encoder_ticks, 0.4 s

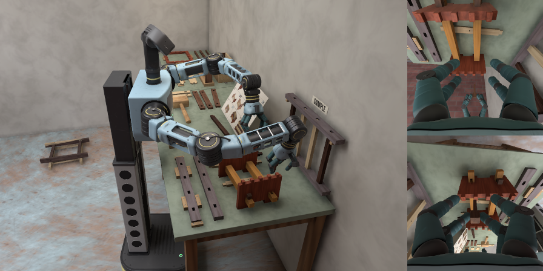R joints 86 45 -71 60 -84 103 1, 566 -311 240, -9 27 -96, -96 -28 1, 52, tips 18 -34 131, 19 34 131, -19 14 129, -19 -15 129. L joints 105 9 -95 77 -74 70 83, 504 -93 272, 10 -33 -94, 96 28 1, 52, tips 19 34 131, 19 -34 131, -19 -35 131, -19 34 131. Torso joints 715. Base. Camera 253 -1308 1010, 1 85 -53, 100 -2 0
3023,2556,1240,2726,1088,3217,2056,52,18,-34,131,19,34,131,-19,14,129,-19,-15,129,3238,2153,967,2929,1211,2847,2995,52,19,34,131,19,-34,131,-19,-35,131,-19,34,131,715,0,0,2048

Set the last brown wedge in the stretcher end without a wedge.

2908,2523,1212,2686,1054,3077,2011,52,18,-34,131,19,34,131,-19,-1,123,-19,1,123,3238,2154,968,2930,1211,2848,2995,52,19,34,131,19,-34,131,-19,-34,131,-19,34,131,715,0,0,2048
